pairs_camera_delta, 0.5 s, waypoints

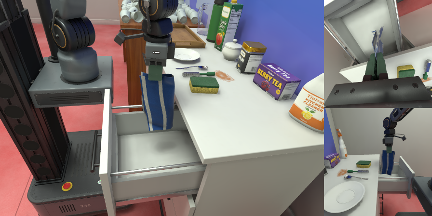R -19 -95 562, -6 80 60, -1 -60 80, 3. Camera 1158, 7 -80 -60

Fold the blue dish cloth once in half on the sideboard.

position x=-6 y=+14 z=+24 rotation rx=+0.7 ry=-8.4 rz=-6.3 grip=-2
